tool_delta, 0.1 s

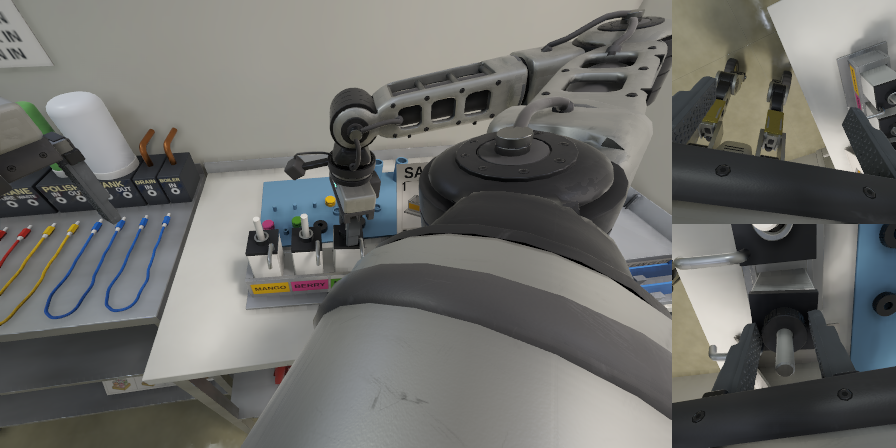R 23 371 350, 0 100 0, -22 0 98, 42. L -272 201 162, 0 100 0, 49 0 87, 110. Base. Head -61 46. Camera 535, 0 72 70, 100 0 0

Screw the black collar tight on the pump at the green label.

R500500500500500498500 L500500500
